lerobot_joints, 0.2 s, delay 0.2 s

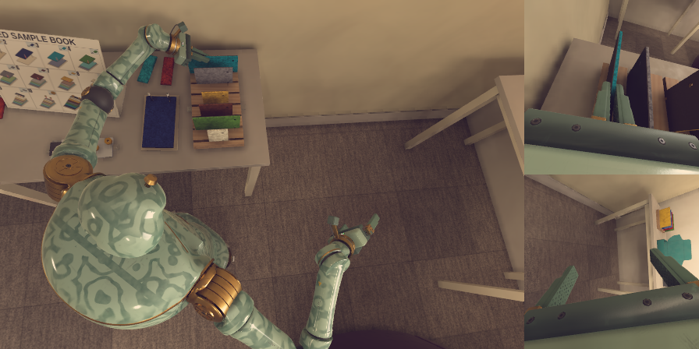R joints -21 70 36 128 -159 71 -54, 478 -488 204, 82 -21 -53, 46 -30 84, 110. L joints 65 40 -39 53 -101 72 -78, 691 324 120, 55 -62 -56, -74 -67 1, 7. Torso joints 335. Base. Camera 166 -213 1102, 27 8 -96, 59 -80 10
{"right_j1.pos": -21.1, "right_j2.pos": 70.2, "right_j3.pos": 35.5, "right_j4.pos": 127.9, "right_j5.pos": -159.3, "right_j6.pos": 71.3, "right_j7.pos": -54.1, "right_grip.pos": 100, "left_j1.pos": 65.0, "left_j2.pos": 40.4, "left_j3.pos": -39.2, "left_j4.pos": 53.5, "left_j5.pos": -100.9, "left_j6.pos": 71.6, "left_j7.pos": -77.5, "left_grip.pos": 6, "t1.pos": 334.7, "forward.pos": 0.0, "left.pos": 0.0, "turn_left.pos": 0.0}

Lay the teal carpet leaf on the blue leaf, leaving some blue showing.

{"right_j1.pos": -21.2, "right_j2.pos": 70.1, "right_j3.pos": 35.6, "right_j4.pos": 127.9, "right_j5.pos": -159.3, "right_j6.pos": 71.3, "right_j7.pos": -54.2, "right_grip.pos": 100, "left_j1.pos": 65.9, "left_j2.pos": 43.3, "left_j3.pos": -39.3, "left_j4.pos": 57.5, "left_j5.pos": -101.1, "left_j6.pos": 73.3, "left_j7.pos": -74.4, "left_grip.pos": 0, "t1.pos": 334.8, "forward.pos": -0.2, "left.pos": 0.1, "turn_left.pos": 0.0}
